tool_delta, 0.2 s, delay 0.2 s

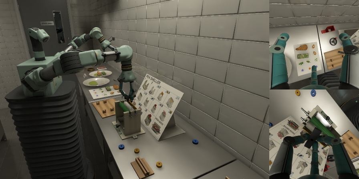R -36 391 893, 7 99 -9, -59 12 80, 17, tips 0 -22 147, 10 9 144, -9 9 144. L -194 271 1535, 57 82 -2, 60 -44 -67, 142, tips 0 82 147, 71 -41 147, -71 -41 147. Base. Camera 618, -1 37 93, 100 2 0

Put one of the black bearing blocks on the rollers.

R517457528502503526485t500512495i494493496m505491496 L500500500500500500500 B500500500
